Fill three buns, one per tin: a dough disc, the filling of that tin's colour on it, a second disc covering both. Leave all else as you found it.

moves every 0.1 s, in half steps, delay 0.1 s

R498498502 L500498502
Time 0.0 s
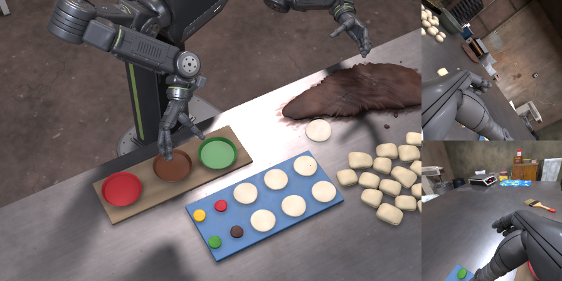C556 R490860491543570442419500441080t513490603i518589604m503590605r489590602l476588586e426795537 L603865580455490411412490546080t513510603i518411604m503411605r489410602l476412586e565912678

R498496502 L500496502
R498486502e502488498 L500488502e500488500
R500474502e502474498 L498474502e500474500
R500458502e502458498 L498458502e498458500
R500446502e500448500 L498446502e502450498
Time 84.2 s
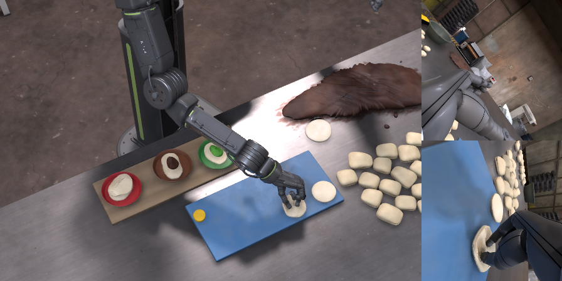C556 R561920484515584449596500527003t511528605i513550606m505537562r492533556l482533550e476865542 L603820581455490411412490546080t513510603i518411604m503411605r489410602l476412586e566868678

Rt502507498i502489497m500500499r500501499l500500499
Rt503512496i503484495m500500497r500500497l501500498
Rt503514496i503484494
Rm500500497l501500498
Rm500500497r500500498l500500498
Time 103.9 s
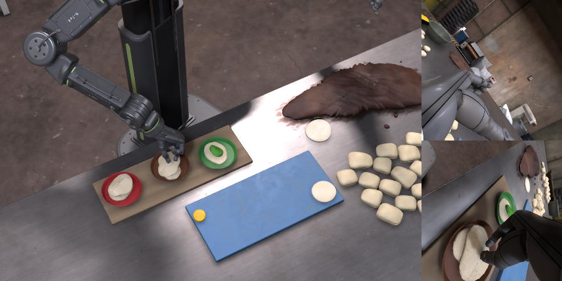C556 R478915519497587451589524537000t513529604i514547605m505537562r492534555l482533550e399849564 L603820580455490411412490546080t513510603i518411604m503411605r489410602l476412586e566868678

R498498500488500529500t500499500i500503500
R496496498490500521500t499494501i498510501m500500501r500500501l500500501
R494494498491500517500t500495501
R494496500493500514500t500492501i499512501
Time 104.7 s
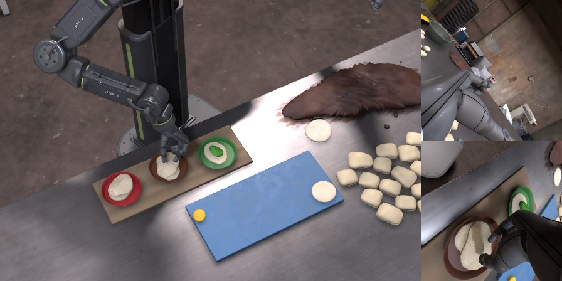C556 R477914518478579443581547533013t513522604i512559605m505537562r492534556l482533550e403853563 L603820580455490411412490546080t513510603i518411604m503411605r489410602l476412586e566868678

hold
Ri500500501
hold
R498496502500500498500t500498500i500501500
R498488502502498494500i500501500
R496480500507496484500i500500499
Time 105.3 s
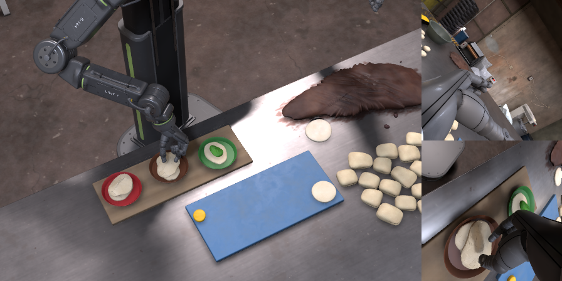C556 R477913518478579443582547534015t513521604i512560606m505537562r492534556l482533550e402852563 L603820580455490411412490546080t513510603i518411604m503411605r489410602l476412586e566868678

R494472500512496473500i500499500
R494468498517498461500i500498500
R496464498517500457500
R502462496517500457500
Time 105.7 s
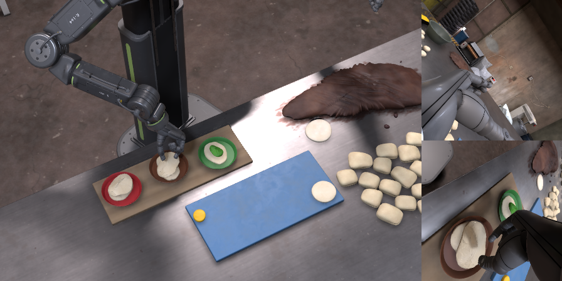C556 R476909518494586450588528538014t513521604i512559605m505537562r492534556l482533550e397844562 L603820580455490411412490546080t513510603i518411604m503411605r489410602l476412586e566868678

R508466495515500461500
R512472495515500465500e486474497
R514482495512502471500e492486497
R512488497510502477500
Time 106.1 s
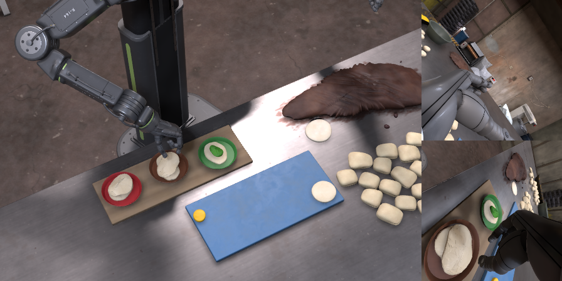C556 R479904517512590457592506540014t513521604i513559606m505537562r492534556l482533550e394839562 L603820580455490411412490546080t513510603i518411604m503411605r489410602l476412586e566868678

hold
hold
hold
hold
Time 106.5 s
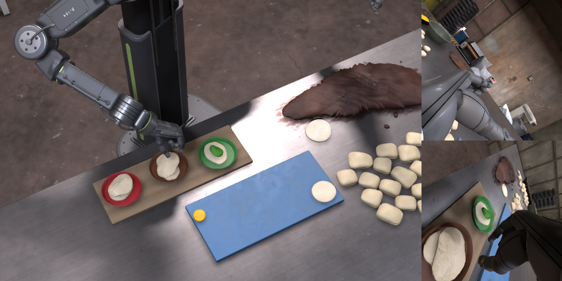C556 R480903517518590460592500539014t513521604i513559606m505537562r492534556l482533550e393839561 L603820580455490411412490546080t513510603i518411604m503411605r489410602l476412586e566868678

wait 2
R512498499
R529496494498500500500
R553496490
R575496486496498500500
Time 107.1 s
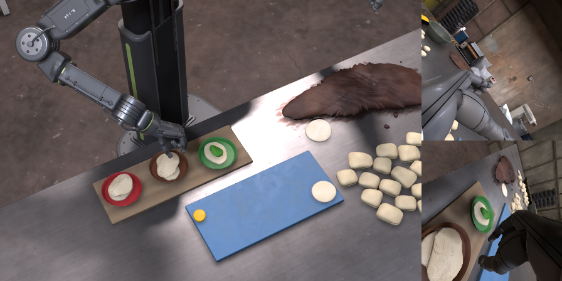C556 R484903516517590459592500539014t513521604i513559606m505537562r492534556l482533550e396841559 L603820580455490411412490546080t513510603i518411604m503411605r489410602l476412586e566868678

R598496481
R616498477496498498500e582570452
R626498473e598578455
R632500474496498496500e611578462
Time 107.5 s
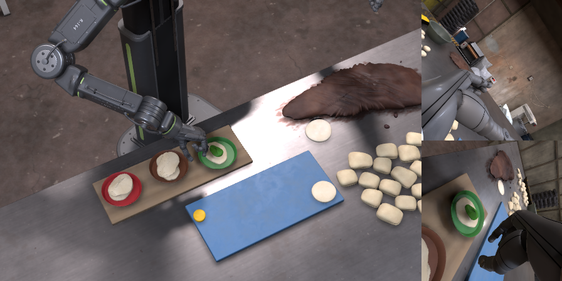C556 R501903512518589458592500540014t513521604i513559606m505537562r492534556l482533550e408851551 L603820580455490411412490546080t513510603i518411604m503411605r489410602l476412586e566868678

R634498474496498498500e619572465
R634500476496498498500
R634500476496498498500
R634500476496498498500
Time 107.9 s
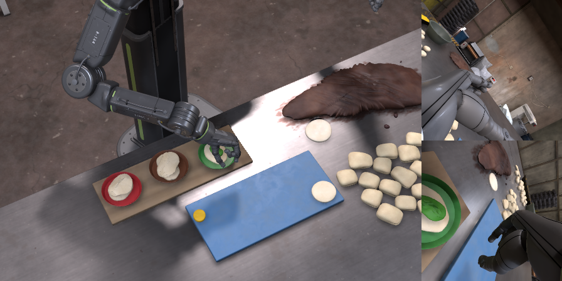C556 R523904508519588456591500541014t513521604i513559606m505537562r492534556l482533550e427862546 L603820580455490411412490546080t513510603i518411604m503411605r489410602l476412586e566868678

R634500476496498496500
R634500476494498496500
R632502476
R632502476496498498500
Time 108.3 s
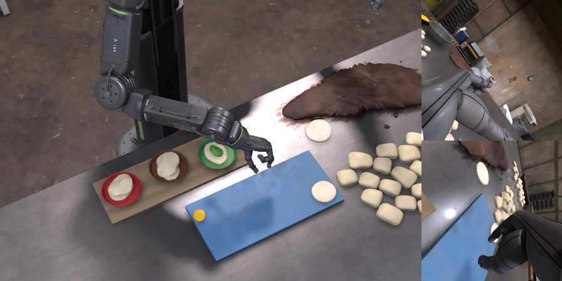C556 R545904503521587454591500542014t513521604i513559606m505537562r492534556l482533550e449866542 L603820580455490411412490546080t513510603i518411604m503411605r489410602l476412586e565868678

R632502474496498498500e641494491
R632502474496496498500
R630506476496498498500
R622514479496498498500
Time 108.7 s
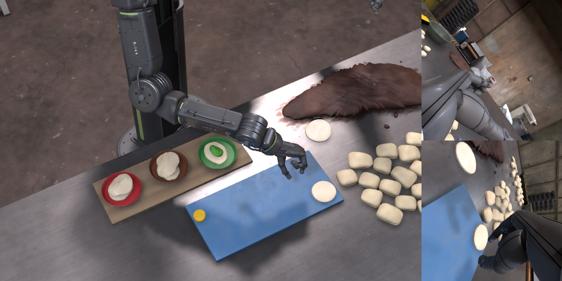C556 R567905498522586453590500543014t513521604i513559606m505537562r492534556l482533550e472864540 L603821580455490411412490546080t513510603i518411604m503411605r489410602l476412586e565868678

R597530485
R567544491496498498500
R534548497
R512540499498500498500
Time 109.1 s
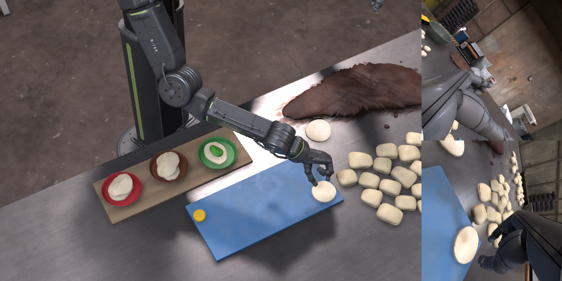C556 R581911495523585452590501544014t513521604i513559606m505537562r492534556l482533550e488858540 L604821580455490411412490546080t513510603i518411604m503411605r489410602l476412586e565868678

R500526502
hold
hold
hold
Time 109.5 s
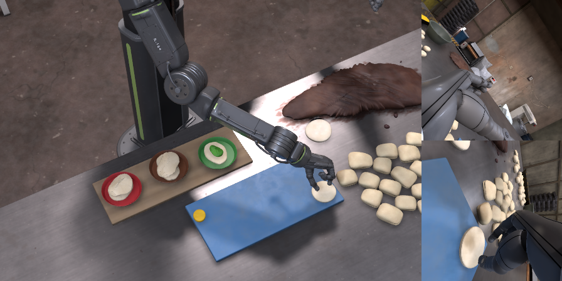C556 R581914495523584452590500543014t513521604i513559606m505537562r492534556l482533550e489858541 L603820580455490411412490546080t513510603i518411604m503411605r489410602l476412586e565868679

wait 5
R498504500
R500512498
R502522498
R502530498
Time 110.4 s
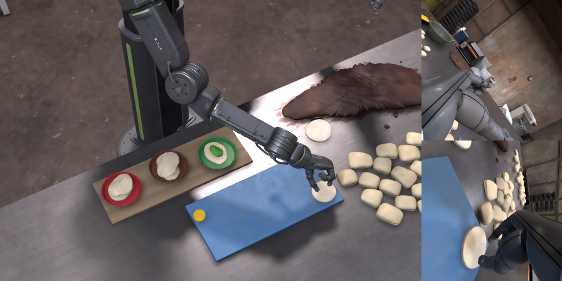C556 R582916495523584452590500544014t513521604i513559606m505537562r492534556l482533550e491857541 L603820580455490411412490546080t513510603i518411604m503411605r489410602l476412586e565868678

R500528500
R498520500
hold
hold
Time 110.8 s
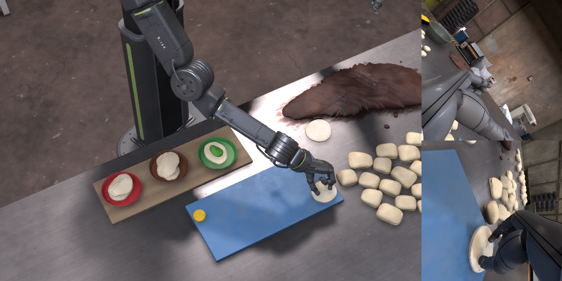C556 R582920495523584452590500543014t512520604i512559605m505537562r492534556l482533550e494856542 L603820581455490411412490546080t513510603i518411604m503411605r489410602l476412586e565868678

R496504502
Rt501502501i500496500
Rt501504500i501494500
hold
Rt502505500i501494500
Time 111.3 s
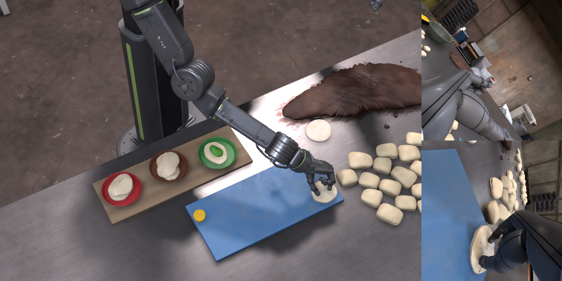C556 R582920495524584451590500543011t511522605i512556606m505537562r492534556l482533550e494856542 L603820581455490411412490546080t513510603i518411604m503411605r489410602l476412586e565868678

Ri501494500
Rt502504500i501493500
Rt501505500
Rt501506500
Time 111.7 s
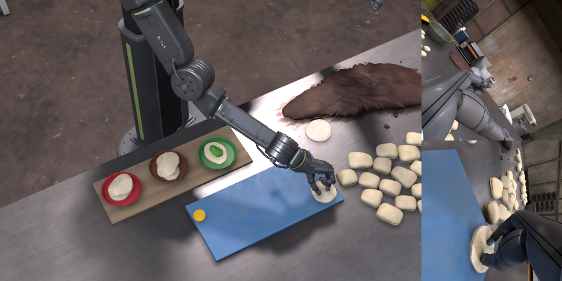C556 R582920495524584451590500543006t512525605i513551606m505537562r492534556l482533550e494856542 L603820581455490411412490546080t513510603i518411604m503411605r489410602l476412586e565868678

hold
Rt502504499i501493498
Rt502509497i502487496m500500499r500500498l500500498
Rt503514495i503483494m500500497
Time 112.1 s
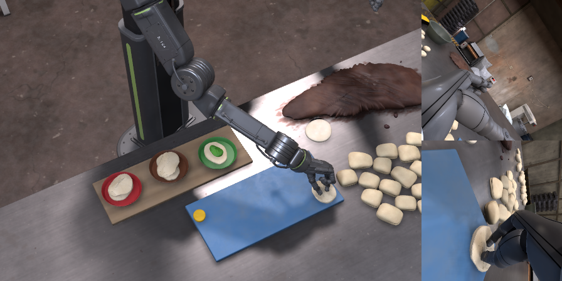C556 R582920495523584451590500543001t511528605i513548606m505537562r492534556l482533550e494856542 L603820581455490411412490546080t513510603i518411604m503411605r489410602l476412586e565868678

Ri503484494r500500497l501500498
Ri502487495m500500497l501500498
Rm500500497r500500498
Ri501488495r500500498l500500498
Rt502510497i502490496m500500497r500500498l500500498
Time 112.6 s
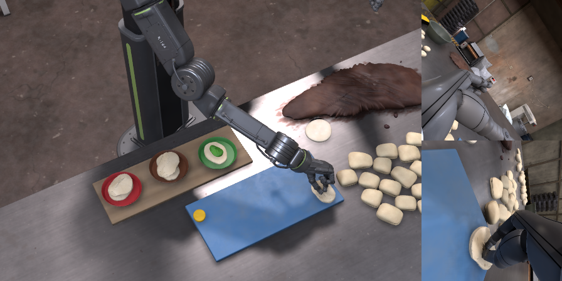C556 R582920495523584451590500543000t511531604i514543605m505537557r492534552l482533547e494856542 L603820581455490411412490546080t513510603i518411604m503411605r489410602l476412586e565868678

Rt502508498i502492497r500500498
Rt502506498i501494498m500500498r500500498l500500498
R496498500m500501498l500501498
R496494502r500501499l500501499
R496478500m500501500
R496458502m500500501
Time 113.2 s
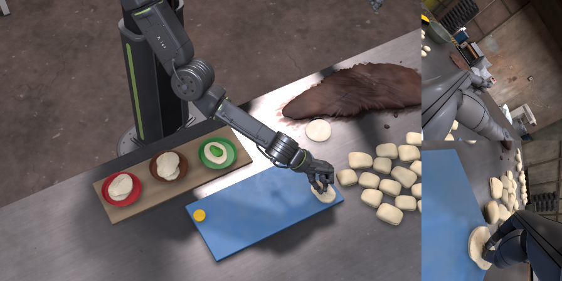C556 R582919495523584452590500543000t512530604i514543605m505538554r492534549l482534544e493856542 L603821580455490411412490546080t513510603i518411604m503411605r489410602l476412586e565868678

R492432501
R483408507t501506499
R459404517502498500500
R427418533502496500500
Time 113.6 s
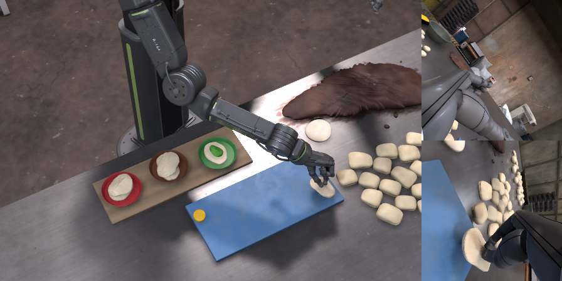C556 R580907496523584452590500544000t512531604i514543605m505538555r492535549l482534544e485859539 L603820580455490411412490546080t513510603i518411604m503411605r489410602l476412586e565868678

R396444548504494502500
R375470557504492502500
R367488560506492502500
R365496560506492502500e362520518
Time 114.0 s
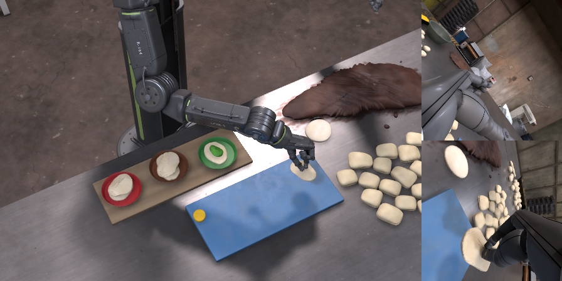C556 R562900504524585454588500547000t512531604i514544605m505538555r492535549l482534544e464865539 L603820580455490411412490546080t513510603i518411604m503411605r489410602l476412586e565868678

R365500562506492502500e364510522
R365500562506492502500
R365500562506492504500
R365500560506492504500
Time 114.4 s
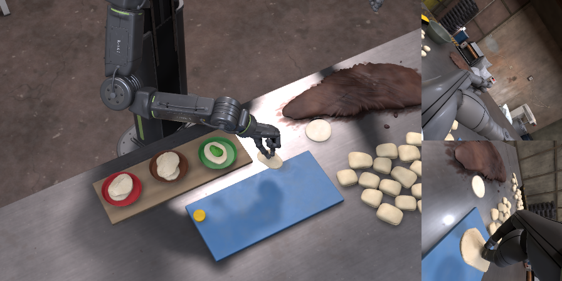C556 R541899514525587457586500550000t512531604i514544605m505538555r492535549l482534544e441865543 L603820580455490411412490546080t513510603i518411604m503411605r489410602l476412586e565868678

R365502560506492504500e366460524
R365502562506492502500
R375514557506492502500
R394538548504494502500
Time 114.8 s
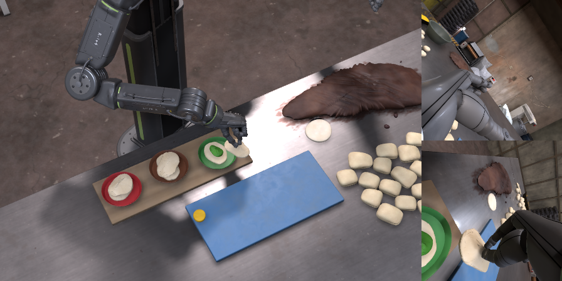C556 R519900524526588461584500554000t512531604i514544605m505538555r492535549l482534544e419858547 L603820580455490411412490546080t513510603i518411604m503411605r489410602l476412586e566868678

R425558534
R456568521502498502500
R479558510
R492542503
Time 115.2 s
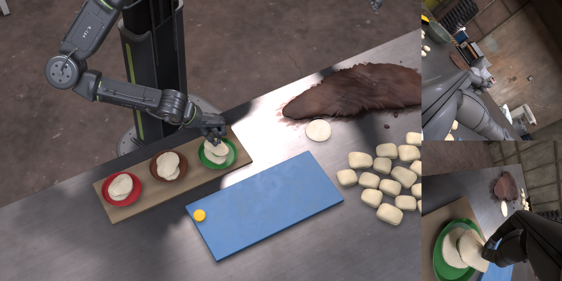C556 R509910528526589463583499555000t512531604i514544605m505538555r492535549l482534544e411854551 L603820580455490411412490546080t513510603i518411604m503411605r489410602l476412586e566868678

R496524502
hold
hold
hold
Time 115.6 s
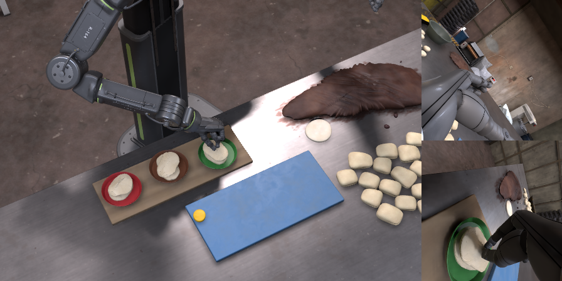C556 R509913528525589463583500556000t512531604i514544605m505538555r492535549l482534544e412855551 L603820580455490411412490546080t513510603i518411604m503411605r489410602l476412586e566868678

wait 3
Ri501495498m500499501l500500501
R500496502t501503499i500499499m500499503r500500502l500499503
R500494502t501500500i500504500m500500505r500499505
R500490502t501499500i499505500m500500505e500502504
R498486502t501498500i499505500m500500502r500500504l500500501
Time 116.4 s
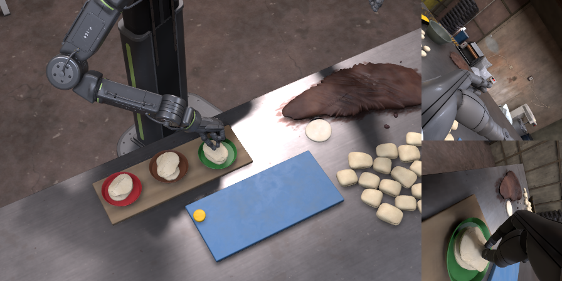C556 R509912528525589463583500556000t512531604i514545605m505537559r492534552l482533547e412855551 L603820580455490411412490546080t513510603i518411604m503411605r489410602l476412586e566868678

R498480502m500500502r500500502l500500501
R498472502l500500501
R500466502l501500502
R500464500m500500501
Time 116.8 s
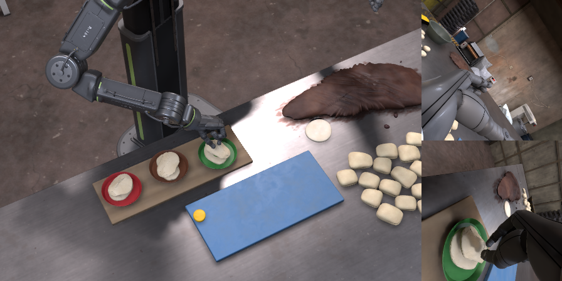C556 R509909528525589463583500556001t513530604i513549605m505537561r492534555l482533548e411854551 L603820580455490411412490546080t513510603i518411604m503411605r489410602l476412586e566868678

R500464502l500500501
R498474502l500500501
hold
Ri500499501
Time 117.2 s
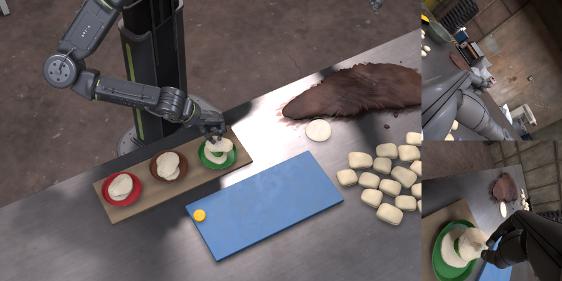C556 R509904528525589463583500556001t513530604i513550605m505537562r492534555l482533550e410852550 L603820580455490411412490546080t513510603i518411604m503411605r489410602l476412586e566868678

hold
hold
hold
hold
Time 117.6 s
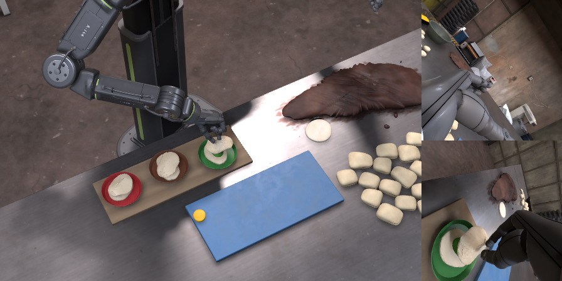C556 R509904528525589463583500556001t513530604i513549606m505537562r492534555l482533550e410852550 L603820580455490411412490546080t513510603i518411604m503411605r489410602l476412586e566868678

Ri500500499
hold
hold
hold
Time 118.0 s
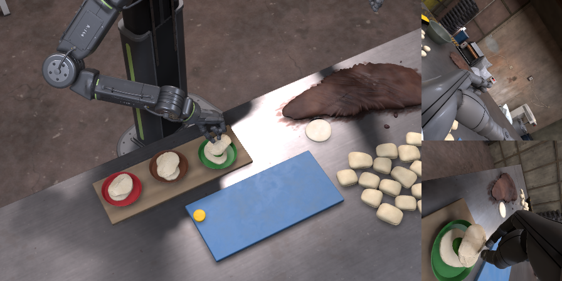C556 R509904528525589463583500556001t513530604i513548605m505537562r492534555l482533550e410852550 L603820580455490411412490546080t513510603i518411604m503411605r489410602l476412586e566868678

hold
Ri500501500
hold
hold
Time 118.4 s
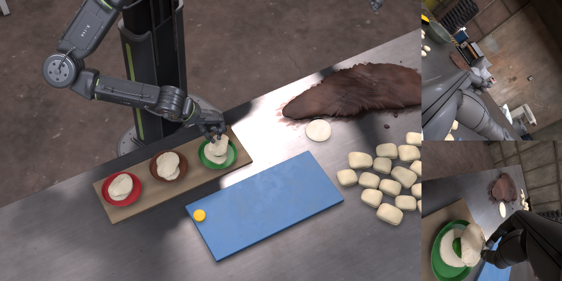C556 R509904528525589463583500556001t513530604i513549605m505537562r492534555l482533550e410852550 L603820580455490411412490546080t513510603i518411604m503411605r489410602l476412586e566868678

hold
hold
hold
hold
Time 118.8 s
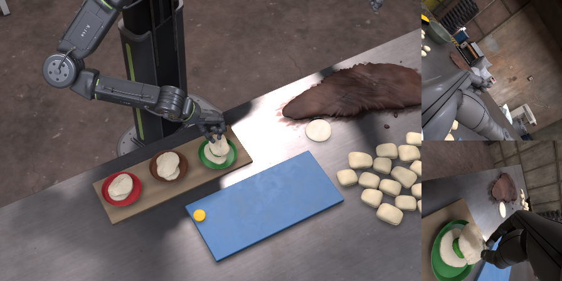C556 R509904528525589463583500556001t513530604i513549605m505537562r492534555l482533550e410852550 L603820580455490411412490546080t513510603i518411604m503411605r489410602l476412586e566868678

hold
hold
Ri500500501
hold
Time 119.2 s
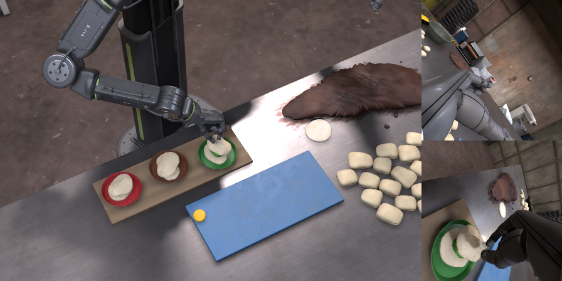C556 R509904528525589463583500556001t513530604i513549605m505537562r492534555l482533550e410852550 L603820580455490411412490546080t513510603i518411604m503411605r489410602l476412586e566868678

hold
hold
hold
hold
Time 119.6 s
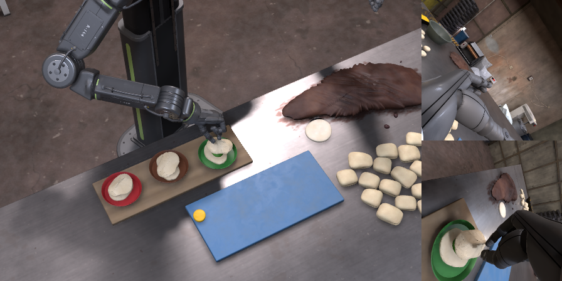C556 R509904528525589463583500556001t513530604i513550606m505537562r492534555l482533550e410852550 L603820580455490411412490546080t513510603i518411604m503411605r489410602l476412586e566868678

Ri500499499
hold
hold
Ri499500500
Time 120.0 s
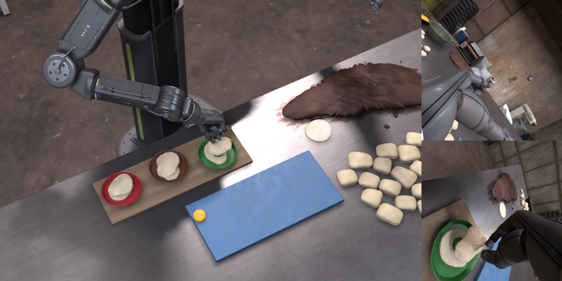C556 R509904528525589463583500556001t513530604i513548605m505537562r492534555l482533550e410852550 L603820580455490411412490546080t513510603i518411604m503411605r489410602l476412586e566868678

hold
Ri499501500
hold
hold
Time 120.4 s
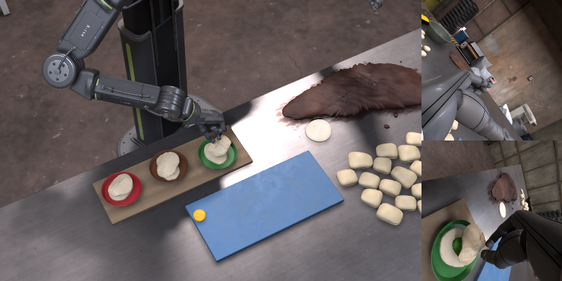C556 R509904528525589463583500556001t513530604i513549605m505537562r492534555l482533550e410852550 L603820580455490411412490546080t513510603i518411604m503411605r489410602l476412586e566868678

hold
hold
hold
hold
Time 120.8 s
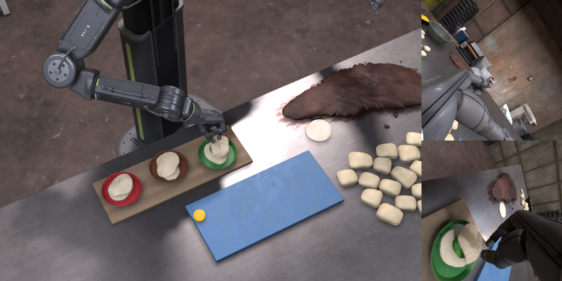C556 R509904528525589463583500556001t513530604i513549605m505537562r492534555l482533550e410852550 L603820580455490411412490546080t513510603i518411604m503411605r489410602l476412586e566868678

hold
hold
hold
hold
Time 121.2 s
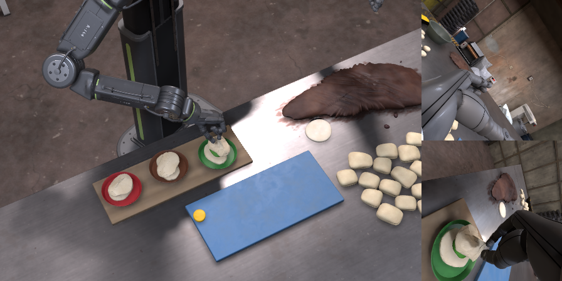C556 R509904528525589463583500556001t513530604i513549605m505537562r492534555l482533550e410852550 L603820580455490411412490546080t513510603i518411604m503411605r489410602l476412586e566868678

hold
hold
hold
hold
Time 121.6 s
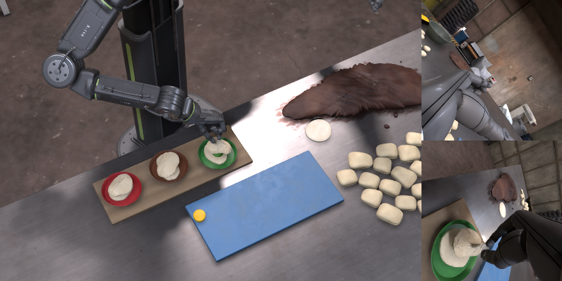C556 R509904528525589463583500556001t513530604i513549605m505537562r492534555l482533550e410852550 L603820580455490411412490546080t513510603i518411604m503411605r489410602l476412586e566868678

hold
hold
hold
hold
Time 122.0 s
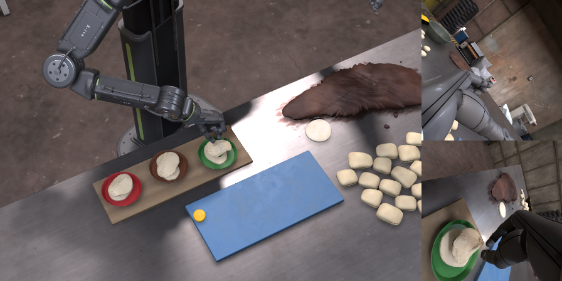C556 R509904528525589463583500556001t513530604i513549605m505537562r492534555l482533550e410852550 L603820580455490411412490546080t513510603i518411604m503411605r489410602l476412586e566868678

Ri500500501
Ri500500501
Rt500497500i500503500
R502502506496500506500
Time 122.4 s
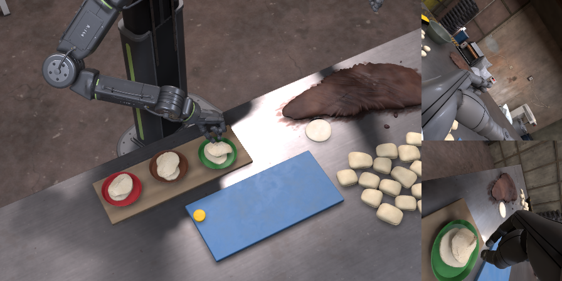C556 R509904528525589463583500556001t513529604i513550606m505537562r492534555l482533550e410852550 L603820580455490411412490546080t513510603i518411604m503411605r489410602l476412586e566868678

R503504510491500513500t500499500i500501499
R507508515489500517500t500495501i499505500
R509512517487500519500t500498500i500502500
R511516519487500519500t500493500i500507500
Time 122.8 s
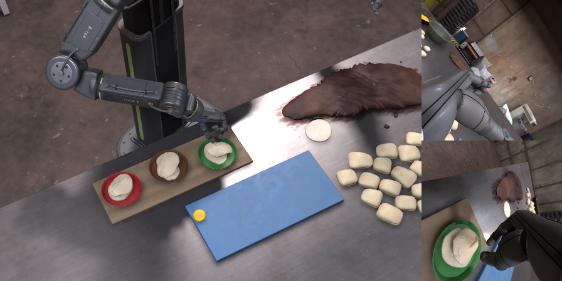C556 R510905530518589458583510555007t513525605i513554605m505537562r492534555l482533550e413855551 L603820580455490411412490546080t513510603i518411604m503411605r489410602l476412586e566868678

R513518517486500521500t500499500i500501500
R511518515487500519500t500494500i499506500
R509520513489500517500t500498500i499502500
R505522510489500515500t500493500i500507500
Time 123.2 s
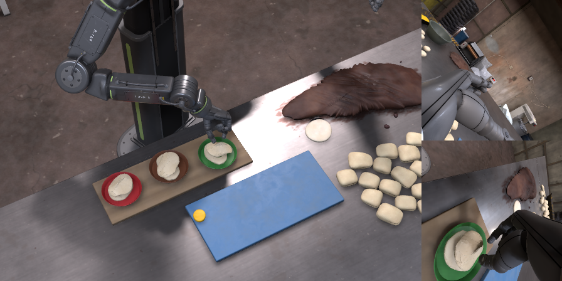C556 R511908532508587451581523554014t513520605i513558605m505537562r492534555l482533550e418861552 L603820580455490411412490546080t513510603i518411604m503411605r489410602l476412586e566868678

R505524508491500515500t500499500i500501500
R502522506493500512500t500494500i500506500
R502522504t500492500i500507500
R498518502498500502500
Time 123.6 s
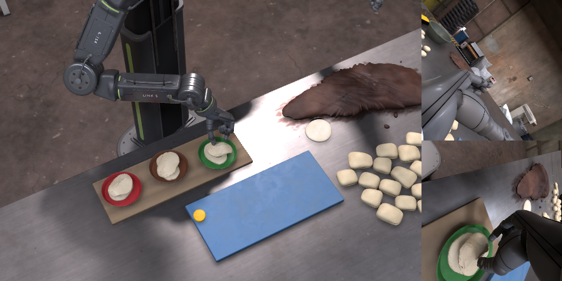C556 R512912533502585447579531553023t512515605i513564606m505537562r492534555l482533550e421863554 L603820580455490411412490546080t513510603i518411604m503411605r489410602l476412586e566868678

R498516500
R492510495
R489506491
R485500489
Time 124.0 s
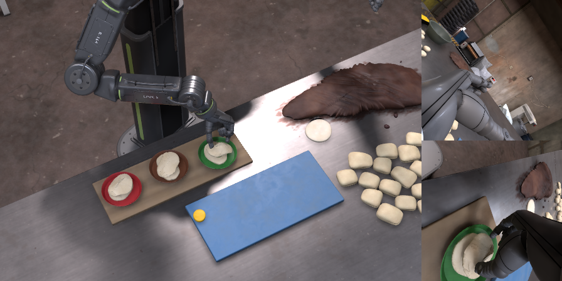C556 R511915532502585447579531553029t512510605i513568605m505537562r492534555l482533550e421863554 L603820580455490411412490546080t513510603i518411604m503411605r489410602l476412586e566868678

R485496489
R485494489
R487494491
R488494493
